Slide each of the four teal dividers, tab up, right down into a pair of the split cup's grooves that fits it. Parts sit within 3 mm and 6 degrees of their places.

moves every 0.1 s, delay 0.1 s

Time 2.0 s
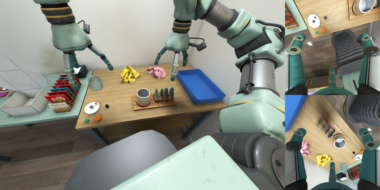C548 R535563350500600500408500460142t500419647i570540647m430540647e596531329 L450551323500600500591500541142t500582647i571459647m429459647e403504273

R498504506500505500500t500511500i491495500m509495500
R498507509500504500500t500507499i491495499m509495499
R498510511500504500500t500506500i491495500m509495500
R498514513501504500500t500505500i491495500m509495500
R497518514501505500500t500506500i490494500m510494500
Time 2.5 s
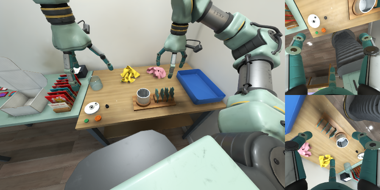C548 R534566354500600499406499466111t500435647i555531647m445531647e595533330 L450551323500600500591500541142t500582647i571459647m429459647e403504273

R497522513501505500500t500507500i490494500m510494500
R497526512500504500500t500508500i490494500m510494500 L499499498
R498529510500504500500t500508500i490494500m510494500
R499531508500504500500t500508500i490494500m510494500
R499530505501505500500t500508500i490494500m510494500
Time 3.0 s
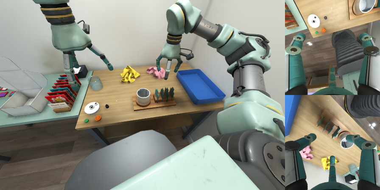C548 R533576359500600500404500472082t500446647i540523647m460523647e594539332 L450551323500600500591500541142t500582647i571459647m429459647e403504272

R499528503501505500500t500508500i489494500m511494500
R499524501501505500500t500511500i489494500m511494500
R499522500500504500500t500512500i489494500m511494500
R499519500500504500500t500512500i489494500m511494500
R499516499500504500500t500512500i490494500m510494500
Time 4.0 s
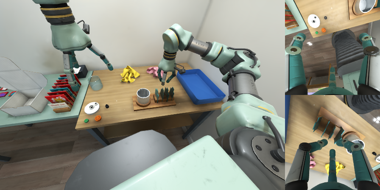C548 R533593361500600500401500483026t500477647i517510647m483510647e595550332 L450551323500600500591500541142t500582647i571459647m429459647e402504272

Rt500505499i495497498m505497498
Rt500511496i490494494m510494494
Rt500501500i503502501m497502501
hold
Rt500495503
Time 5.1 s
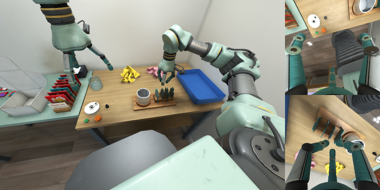C548 R533594361500600500401500484021t500481647i516509646m484509646e595551332 L450551323500600500591500541142t500582647i571459647m429459647e403504272

hold
R500506498
R501514497
R501524497501501500500
R501529497
R501529497
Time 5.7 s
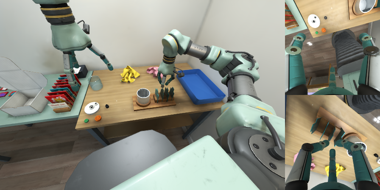C548 R533599360500600500401500484021t500481647i516509646m484509646e596553332 L450551323500600500591500541142t500582647i571459647m429459647e403504272

R501525497
R500518498
R500512498t500505500i497498500m503498500
Ri496498500m504498500
R500502498t500506500i496498500m504498500
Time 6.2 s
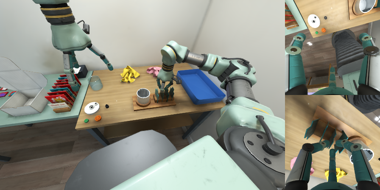C548 R534608360500600500401500484018t500484647i515509646m485509646e597558331 L450551323500600500591500541142t500582647i571459647m429459647e402504272

R499500499t500506500i496498500m504498500
Rt500505500i496498500m504498500
Rt500506500i496498500m504498500
Rt500501500i496497500m504497500
Ri500499500m504497500
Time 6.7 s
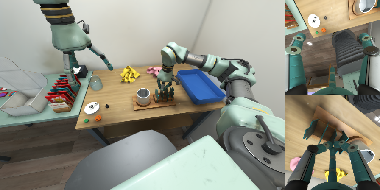C548 R533609360500600500401500484007t500490647i510507647m490507647e597559331 L450551323500600500591500541142t500582647i571459647m429459647e402504272

Rm505496499
Rm505496499
Rt500512494i487492492m512492492
Rt500522487i475485482m523486481
Rt500529480i468481472m530481471
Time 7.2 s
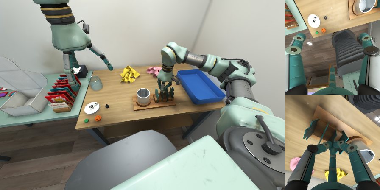C548 R533609360500600500401500484001t500491647i507505646m495504647e597559331 L450551323500600500591500541142t500582647i571459647m429459647e403504272

Ri471482475
Ri471482474m528482473
R500494498t500526482
R500487498
R500473498
R500458499
R499445499
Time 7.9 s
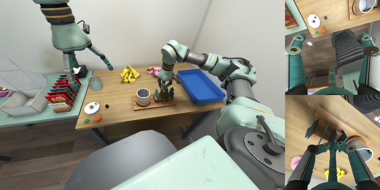C548 R534606360500600501401500484000t500492646i505504645m495504646e597557331 L450551323500600500591500541142t500582647i571459647m429459647e402504272

R499437499
R490442496
R474456494
R455474491
R443487490
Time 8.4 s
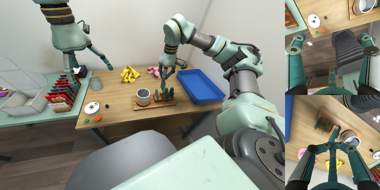C548 R531584360500600501401500484000t500492646i505504645m495504646e593545333 L450551323500600500591500541142t500582647i571459647m429459647e402504272

R437495489
R436499488
R440503488
R447508489500500500500
R460511491
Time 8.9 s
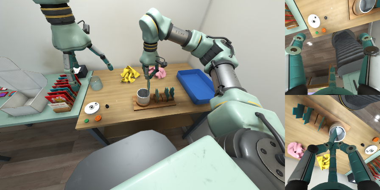C548 R504580362500600500401500485000t500492646i505504645m495504646e569542348 L447550330500600500592500540142t500582647i571459647m429459647e400503279

R474512494
R487509496
R495506498
R499503498
hold
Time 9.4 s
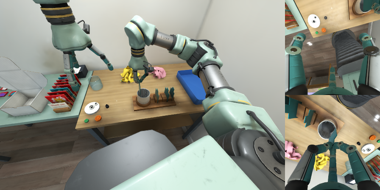C548 R493585360500600500401500485000t500492646i505504645m495504646e560545350 L448550330500600500592500540142t500582647i571459647m429459647e400503279

hold
hold
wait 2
R500499500
R500500500500500499500
R500501500
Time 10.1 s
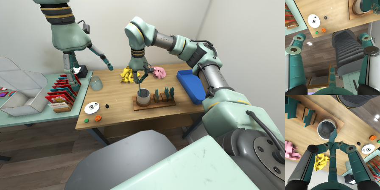C548 R493585360500600500401500485000t500492646i505504645m495504646e560546350 L448550330500600500592500540142t500582647i571459647m429459647e400503279

R500501500
R500502499
R500504499
R500507498
R500511499
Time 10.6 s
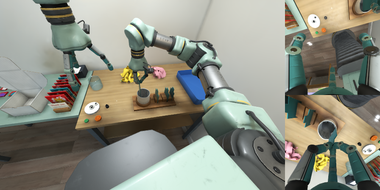C548 R493587360501600500401501485000t500492646i505504645m495504646e559546350 L448550330500600500592500540142t500582647i571459647m429459647e400503279

R500518499
R500524499
R500531498
R500534498
R500534498
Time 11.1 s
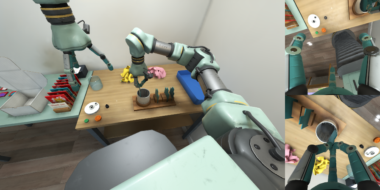C548 R496596354501600500401501484000t500492646i505504645m495504646e563553344 L450551323500600500591500541142t500582647i571459647m429459647e403504272

R500529499
R500521499
R499512499t500520487i477486482m523486481
R500505498t500507496i492495495m508495495
Rt500499500i501500500m499500500
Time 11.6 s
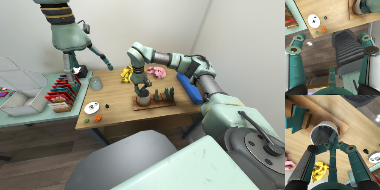C548 R493607360501600500401501485000t500492646i506504645m495504646e561560350 L448550330500600500592500540142t500582647i571459647m429459647e400503279

Rt500498500i502501500m498501500
R500498499t500497500i502501500m498501500
Rt500497499i503502499m497502499
Rt500492499i507503500m491504500
Rt500493500i507503501m491504500
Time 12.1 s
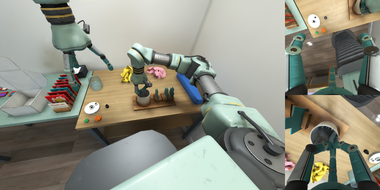C548 R496608354501600500401501484005t500488647i508506645m492506646e564561344 L450551323500600500591500541142t500582647i571459647m429459647e403504272

hold
Ri503501501
Ri502501501m499500501
R500495499
R500488499
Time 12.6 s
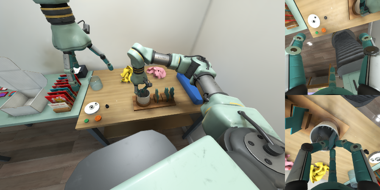C548 R493607360501600500401501485021t500481647i515509646m484510646e561560350 L448550330500600500592500540142t500582647i571459647m429459647e400503279

R503477499
R507464500
R519464501
R536474504
R551490506
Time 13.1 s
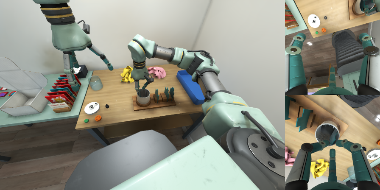C548 R495598361501600500401501485021t500481647i516509647m484510647e563554350 L448550330500600500592500540142t500582647i571459647m429459647e400503279

R559500507
R556507507
R547513505
R532516503500499500500
R518515501
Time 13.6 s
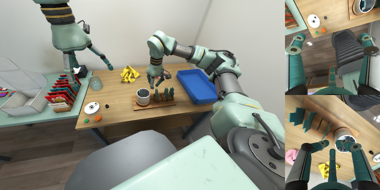C548 R519599358501600500401501484021t500481647i516509647m484509647e585554338 L450551323500600500591500541142t500582647i571459647m429459647e403504272

R507511500500500500500
R502507499
R501503499
hold
hold
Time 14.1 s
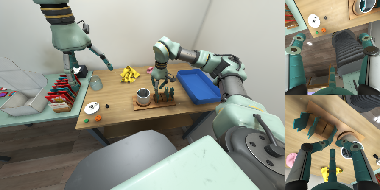C548 R524604358500600500401500484021t500481647i516509647m484509647e589557336 L450551323500600500591500541142t500582647i571459647m429459647e403504272

hold
hold
R499502499
R500506500
R500510500500500501500
R500511499
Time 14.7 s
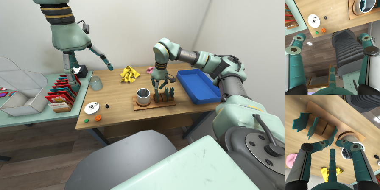C548 R524605359501600500401501484021t500481647i516509647m484509647e590558336 L450551323500600500591500541142t500582647i571459647m429459647e403504272

R500509499
R499506499t500504500i496498500m504497500
R499503499t500505500i496497500m505497500
R499501499t500505500i496497500
Rt500505500i495497500m505497500
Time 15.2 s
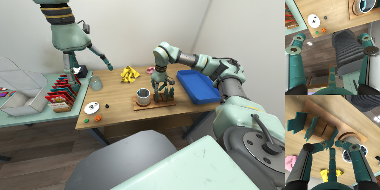C548 R524609359500600500401500484014t500485647i513508647m487507647e590560335 L450551323500600500591500541142t500582647i571459647m429459647e403504272

Rt500505500i495497500m505497500
Rt500505500i495497500m505497500
Rt500505500i495497500m506497500
Rt500500499i494497499m501499499
Rt500510494i487492491m513492491
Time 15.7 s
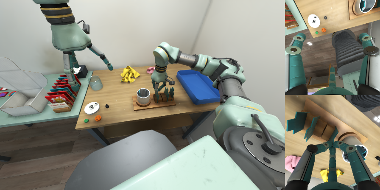C548 R524609359500600500401500484004t500489647i508505648m492505648e590560335 L450551323500600500591500541142t500582647i571459647m429459647e403504272

Rt500520487i476485480m524485479
Rt500528481i470482471m532481470
Rt500526483
Rm530482472
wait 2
R500491498
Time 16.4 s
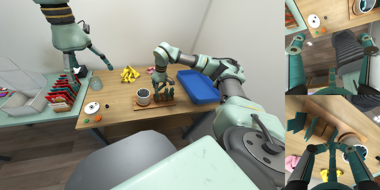C548 R525609359500600500401500484000t500491646i505504646m495504646e590560335 L450551323500600500591500541142t500582647i571459647m429459647e403504272

R500481498
R499464498
R498451498
R491443498
R482445496
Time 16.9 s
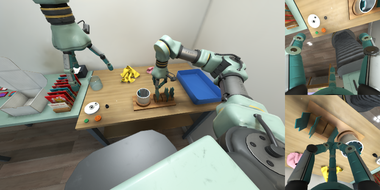C548 R522599365500600500401500485000t500491646i505504646m495504646e587554341 L447550330500600500592500540142t500582647i571459647m429459647e399503279

R465461493
R451479490
R446493490
R450498491
R462500492
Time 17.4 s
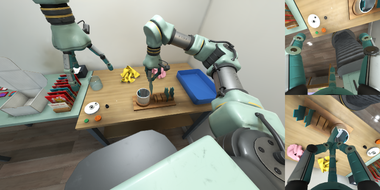C548 R510586357500600500401500484000t500491646i505504646m495504646e576546341 L450551323500600500591500541142t500582647i571459647m429459647e403504272

R474500494
R487500496
R494501498
hold
hold
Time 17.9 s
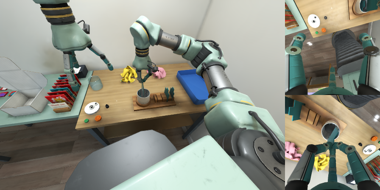C548 R497585361500600500401500485000t500491646i505504646m495504646e564545349 L448550329500600500592500540142t500582647i571459647m429459647e400503279

hold
hold
R500498498
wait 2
R499500499499499499500
R499501499
R499503499
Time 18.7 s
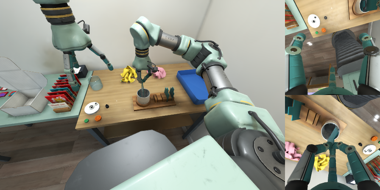C548 R497585361500600500401500485000t500491646i505504646m495504646e564546349 L448550330500600500592500540142t500582647i571459647m429459647e400503279

R499505498499500500500
R499508498
R500511498
R500517499
R500524499
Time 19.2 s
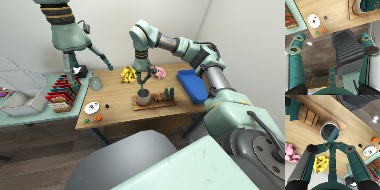C548 R497588361500600498401500484000t500491646i505504646m495504646e563547349 L448550330500600500592500540142t500582647i571459647m429459647e400503279

R500531499
R500534498e501529499
R500530498
R500524498
R499515499
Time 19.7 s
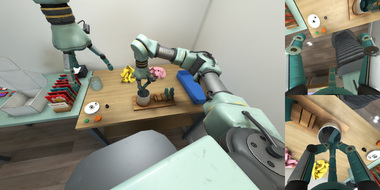C548 R497601361500600498401500484000t500491646i505504646m495504646e564557349 L448550330500600500592500540142t500582647i571459647m429459647e400503279

R500509499t500519489i477486481m524486481
R500504499t500507497i491495495m509495495
Rt500499500i501500500m499500500
R501499499t500498500i502501500m498501500
R502497499t500497499i502501499m498501499
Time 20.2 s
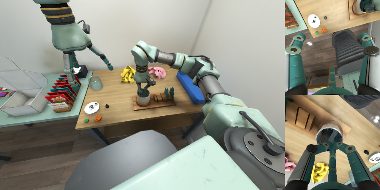C548 R497605361500600498401500484001t500490646i506504646m494504646e565560349 L448550330500600500592500540142t500582647i571459647m429459647e400503279

Rt500497499i503501499m497502499
Rt500492500i509505500m491505500
Rt500494501i511505501m490505501
Ri510505501m491504501
Ri504501501m495502501
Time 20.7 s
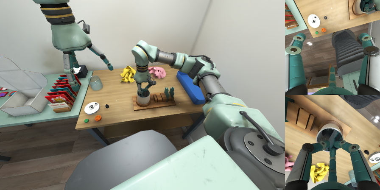C548 R498605361500600498401500484017t500482646i513508646m487508646e565560349 L448550330500600500592500540142t500582647i571459647m429459647e400503279

hold
R500495498i499499500
R501487498m501500500
R512483500
R529483503
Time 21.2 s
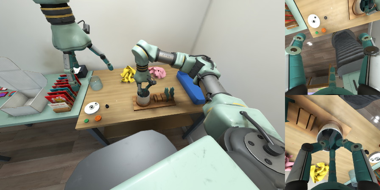C548 R498604361500600498401500484023t500481647i517510647m482510646e565559349 L448550330500600500592500540142t500582647i571459647m429459647e400503279

R548489506501500500500
R559494508
R564497509
R565499509m501500500
R561500508501500500500
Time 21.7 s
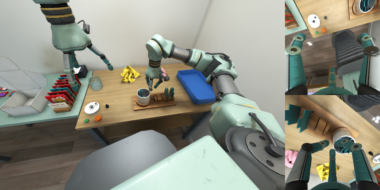C548 R516600364500600499401500484022t500481647i517510647m483510646e582555344 L448550330500600500592500540142t500582647i571459647m429459647e400503279

R555502507
R543504504
R529506503501501499500
R516506501
R507504500
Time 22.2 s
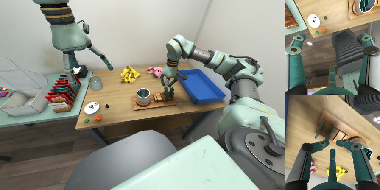C548 R540603361500600500401500483022t500481647i517510647m484510646e601556329 L450551323500600500591500541142t500582647i571459647m429459647e402504272

hold
hold
hold
R501502499
R501506500
R501509500500500501500
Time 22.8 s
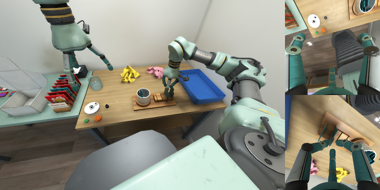C548 R542605361500600500401500484022t500481647i517510647m484510646e603557328 L450551323500600500591500541142t500582647i571459647m429459647e402504272

R500510500
R500508499
R500506499t500504500i496498500m503498500
R500503498t500505500
R499502499t500505500i496498500m504498500
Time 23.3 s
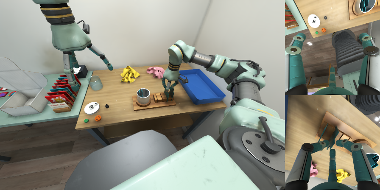C548 R542609362499600500401499484021t500482647i516509647m484509646e603559327 L450551323500600500591500541142t500582647i571459647m429459647e402504272

R499500499t500505500i495497500m504498500
Rt500505500i495497500m504498500
Rt500505500i495497500m504497500
Rt500505500i495497500m504497500
Rt500500499i499499499m504497500
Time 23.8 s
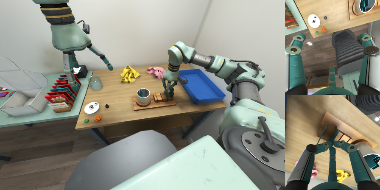C548 R542610362499600500401499484007t500489647i510506647m490506647e603559327 L450551323500600500591500541142t500582647i571459647m429459647e402504272

Rt500500499m505497500
Rm505496499
Rt500508497i492495496m506496496
Rt500518491i480488487m517489487
Rt500527483i470482476m527484475
